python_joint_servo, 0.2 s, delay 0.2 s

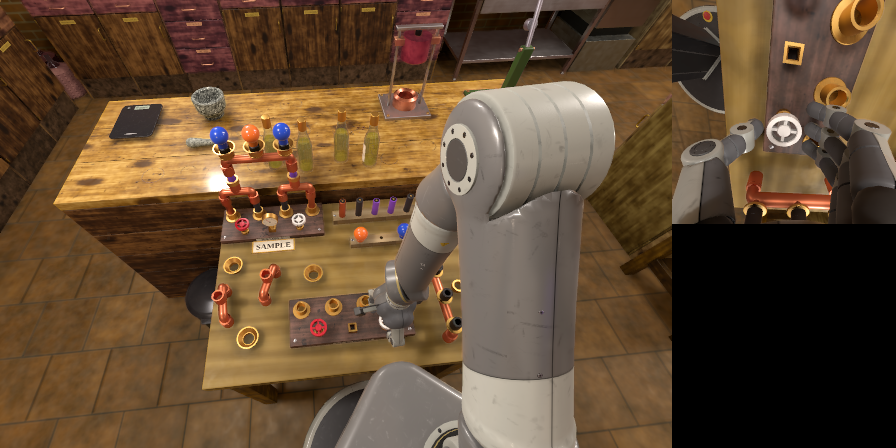R joints -43 35 -1 142 13 3 -14, 299 215 77, 1 1 -100, 74 67 2, 56, tips 0 -41 176, 30 38 178, 0 39 178, -30 38 178. Torso joints 844. Base. Head 32 55. Camera 1 195 922, 48 30 -82, 53 -85 0
arm.servo_j([-0.747, 0.611, -0.015, 2.475, 0.220, 0.044, -0.247])
arm.gripper.move(0.056)
arm.move_thumb(0.000, -0.041, 0.176)
arm.move_index(0.030, 0.038, 0.178)
arm.move_middle(0.000, 0.039, 0.178)
arm.move_ring(-0.030, 0.038, 0.178)
torso.move(0.844)
base.move(0.000, 0.000, 0.000)
head.move(0.563, 0.965)

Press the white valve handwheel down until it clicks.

arm.servo_j([-0.764, 0.572, -0.033, 2.475, 0.208, 0.091, -0.255])
arm.move_index(0.030, 0.039, 0.179)
arm.move_middle(0.000, 0.038, 0.178)
head.move(0.561, 0.965)
